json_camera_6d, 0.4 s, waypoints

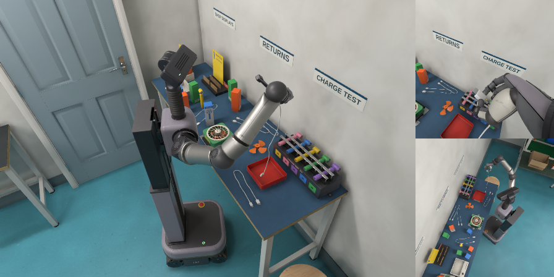R 272 -151 1131, -19 29 94, 88 -39 29, 5, tips 15 26 91, 15 50 92, 5 38 53, -8 36 47. Base. Camera 1260, -9 -72 -69
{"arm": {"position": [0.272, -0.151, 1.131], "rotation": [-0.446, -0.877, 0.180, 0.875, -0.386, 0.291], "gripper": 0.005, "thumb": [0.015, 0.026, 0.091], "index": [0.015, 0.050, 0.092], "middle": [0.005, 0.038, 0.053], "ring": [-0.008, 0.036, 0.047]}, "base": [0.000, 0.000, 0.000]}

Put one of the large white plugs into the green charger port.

{"arm": {"position": [0.271, -0.152, 1.132], "rotation": [-0.443, -0.877, 0.185, 0.876, -0.380, 0.297], "gripper": 0.000, "thumb": [0.016, 0.038, 0.085], "index": [0.017, 0.039, 0.086], "middle": [0.005, 0.038, 0.053], "ring": [-0.008, 0.036, 0.048]}, "base": [0.002, -0.059, -0.104]}
